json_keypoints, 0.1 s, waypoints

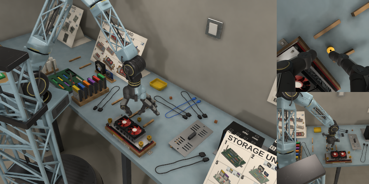R 257 -446 68, 0 0 -100, 48 -88 1, 27, tips 0 -26 176, 30 112 167, 0 24 179, -30 113 166. Base. Camera -694 -833 983, 74 29 -61, 36 -93 0
{"arm": {"points": [256.2, -445.5, 188.1, 245.5, -425.5, 68.0, 268.0, -466.7, 68.3], "thumb": [0.0, -26.3, 176.0], "index": [30.3, 112.1, 166.6], "middle": [0.0, 24.0, 178.6], "ring": [-30.3, 113.1, 166.3]}, "base": [0.0, 0.0, 0.000]}

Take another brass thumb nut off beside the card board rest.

{"arm": {"points": [235.3, -385.6, 219.2, 220.6, -366.7, 99.2, 251.0, -403.9, 99.2], "thumb": [0.0, -27.1, 176.0], "index": [30.3, 123.1, 158.6], "middle": [0.0, 24.7, 178.6], "ring": [-30.3, 123.0, 158.3]}}
